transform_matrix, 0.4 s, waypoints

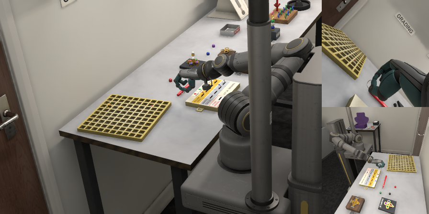R 421 -293 907, 44 -1 -90, 90 -1 44, 0, tips 15 33 90, 16 43 92, 6 37 59. Base. Camera -466 1201 1844, 48 -72 -50, -86 -49 -11
matrix: 0.014 0.898 0.439 0.421 1.000 -0.010 -0.012 -0.293 -0.006 0.439 -0.898 0.907; gripper: 0.000; thumb: 0.015 0.033 0.090; index: 0.016 0.043 0.092; middle: 0.006 0.037 0.059
base: 0.000 0.000 0.000

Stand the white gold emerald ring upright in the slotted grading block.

matrix: -0.153 0.832 0.534 0.359 0.988 0.131 0.079 -0.352 -0.004 0.540 -0.842 0.908; thumb: 0.015 0.034 0.090; index: 0.016 0.042 0.091
